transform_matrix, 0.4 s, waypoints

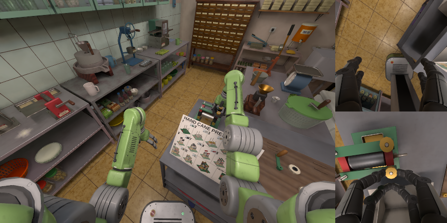R 609 -320 172, 0 0 -100, -62 -78 0, 18, tips 19 -17 145, 18 17 145, -18 5 146, -18 -4 146. L 435 148 88, 0 0 -100, 0 -100 0, 126, tips 18 74 147, 18 -74 147, -18 -74 147, -18 74 147. Base. Camera 114 0 710, 69 1 -72, 1 -100 0
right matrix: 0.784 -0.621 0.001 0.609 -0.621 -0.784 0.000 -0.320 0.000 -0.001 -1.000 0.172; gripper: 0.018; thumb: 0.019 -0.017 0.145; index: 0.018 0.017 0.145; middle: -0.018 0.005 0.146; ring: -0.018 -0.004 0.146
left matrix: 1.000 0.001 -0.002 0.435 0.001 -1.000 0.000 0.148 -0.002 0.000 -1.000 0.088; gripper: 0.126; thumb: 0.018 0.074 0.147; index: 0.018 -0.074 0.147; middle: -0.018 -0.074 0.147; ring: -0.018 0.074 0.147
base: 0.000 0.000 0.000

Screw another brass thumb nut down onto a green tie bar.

right matrix: 0.808 -0.589 0.004 0.599 -0.589 -0.808 0.001 -0.314 0.003 -0.004 -1.000 0.172; gripper: 0.020; thumb: 0.019 -0.018 0.145; index: 0.018 0.019 0.146; middle: -0.018 0.006 0.147; ring: -0.018 -0.006 0.146
left matrix: 1.000 0.000 -0.001 0.435 0.000 -1.000 0.000 0.148 -0.001 0.000 -1.000 0.088
